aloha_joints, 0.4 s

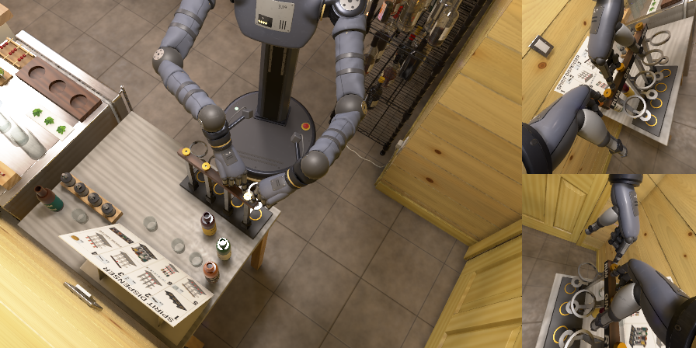R joints 76 11 -60 68 63 -72 4, 657 33 288, 1 0 -100, 69 72 0, 68, tips 15 -12 123, 13 98 126, 6 43 74, -10 40 66, -21 39 60. L joints 69 18 -33 57 66 -87 -39, 688 143 287, 0 0 -100, -49 87 0, 69, tips 15 12 123, 12 -100 125, 6 -44 74, -10 -40 66, -21 -39 60. Torso joints 740. Base. Camera 1161 193 1463, -41 -7 -91, -26 96 4
[1.207, 0.307, -0.571, 0.995, 1.150, -1.517, -0.676, 0.72, 0.015, 0.012, 0.123, 0.012, -0.100, 0.125, 0.006, -0.044, 0.074, -0.010, -0.040, 0.066, -0.021, -0.039, 0.060, 1.325, 0.184, -1.054, 1.191, 1.102, -1.248, 0.067, 0.71, 0.015, -0.012, 0.123, 0.013, 0.098, 0.126, 0.006, 0.043, 0.074, -0.010, 0.040, 0.066, -0.021, 0.039, 0.060, 0.740, 0.000, 0.000, 0.000]

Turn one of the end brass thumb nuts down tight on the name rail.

[1.262, 0.257, -0.583, 0.875, 1.142, -1.493, -0.725, 0.79, 0.015, 0.012, 0.123, 0.016, -0.114, 0.121, 0.006, -0.044, 0.075, -0.010, -0.040, 0.066, -0.021, -0.038, 0.060, 1.325, 0.201, -1.078, 1.262, 1.110, -1.257, 0.120, 0.76, 0.015, -0.012, 0.123, 0.019, 0.110, 0.122, 0.006, 0.044, 0.074, -0.010, 0.040, 0.066, -0.022, 0.039, 0.059, 0.738, 0.000, 0.000, 0.000]
